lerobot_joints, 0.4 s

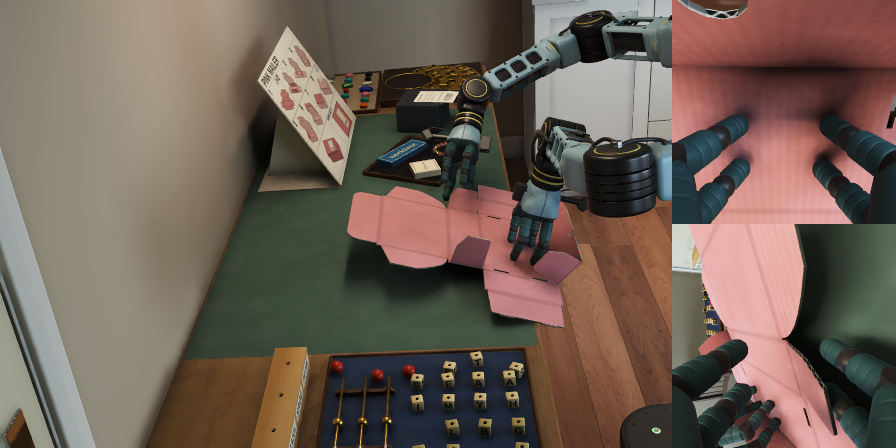R joints 78 60 -92 90 139 -43 100, 551 -153 871, 24 81 -54, -3 -55 -83, 49, tips 18 -33 131, 19 33 131, -19 34 131, -19 -33 131. L joints 90 21 -102 110 68 -79 1, 437 11 818, 30 0 -95, 2 100 1, 49, tips 19 32 131, 19 -33 131, -19 -34 131, -19 30 131. Torso joints 605. Base. Camera 585 1425 1640, 12 -88 -46, -99 -7 -11
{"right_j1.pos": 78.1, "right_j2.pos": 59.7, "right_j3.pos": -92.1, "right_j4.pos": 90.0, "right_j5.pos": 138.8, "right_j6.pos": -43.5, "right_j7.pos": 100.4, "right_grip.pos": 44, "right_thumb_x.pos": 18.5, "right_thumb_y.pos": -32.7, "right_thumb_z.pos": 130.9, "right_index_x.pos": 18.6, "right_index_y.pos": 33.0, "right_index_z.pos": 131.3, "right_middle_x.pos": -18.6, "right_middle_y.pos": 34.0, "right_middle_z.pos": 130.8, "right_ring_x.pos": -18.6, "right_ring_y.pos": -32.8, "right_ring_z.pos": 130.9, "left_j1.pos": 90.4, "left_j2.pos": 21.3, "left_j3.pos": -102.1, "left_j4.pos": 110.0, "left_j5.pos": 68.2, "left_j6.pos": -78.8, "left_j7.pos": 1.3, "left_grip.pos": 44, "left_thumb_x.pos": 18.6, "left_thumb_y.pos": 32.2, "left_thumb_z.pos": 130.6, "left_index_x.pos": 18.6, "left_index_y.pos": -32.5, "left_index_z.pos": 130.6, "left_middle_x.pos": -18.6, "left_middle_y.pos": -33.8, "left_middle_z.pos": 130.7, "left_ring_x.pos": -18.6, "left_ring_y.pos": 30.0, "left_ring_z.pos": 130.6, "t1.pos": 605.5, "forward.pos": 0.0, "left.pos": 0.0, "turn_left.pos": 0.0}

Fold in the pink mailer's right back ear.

{"right_j1.pos": 90.1, "right_j2.pos": 48.8, "right_j3.pos": -99.8, "right_j4.pos": 86.7, "right_j5.pos": 126.5, "right_j6.pos": -50.0, "right_j7.pos": 117.3, "right_grip.pos": 44, "right_thumb_x.pos": 18.5, "right_thumb_y.pos": -32.9, "right_thumb_z.pos": 130.9, "right_index_x.pos": 18.6, "right_index_y.pos": 33.2, "right_index_z.pos": 130.9, "right_middle_x.pos": -18.6, "right_middle_y.pos": 32.4, "right_middle_z.pos": 130.8, "right_ring_x.pos": -18.6, "right_ring_y.pos": -33.1, "right_ring_z.pos": 131.0, "left_j1.pos": 87.8, "left_j2.pos": 19.2, "left_j3.pos": -98.9, "left_j4.pos": 97.5, "left_j5.pos": 82.0, "left_j6.pos": -80.7, "left_j7.pos": -11.8, "left_grip.pos": 52, "left_thumb_x.pos": 18.6, "left_thumb_y.pos": 37.1, "left_thumb_z.pos": 131.5, "left_index_x.pos": 18.6, "left_index_y.pos": -37.8, "left_index_z.pos": 131.6, "left_middle_x.pos": -18.6, "left_middle_y.pos": -35.3, "left_middle_z.pos": 131.7, "left_ring_x.pos": -18.6, "left_ring_y.pos": 35.4, "left_ring_z.pos": 131.1, "t1.pos": 605.1, "forward.pos": 0.0, "left.pos": -0.1, "turn_left.pos": 0.0}
